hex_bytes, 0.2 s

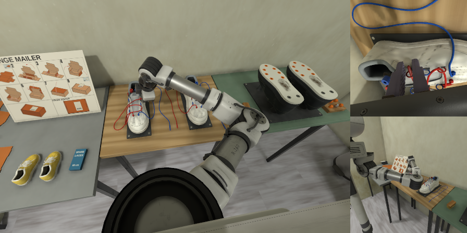R -145 507 486, -29 91 30, 23 37 -90, 13. Base. Head -9 54. Camera 618, 0 80 59, 100 0 0

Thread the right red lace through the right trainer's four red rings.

7F48018507FE7F17F7E11800800800800800
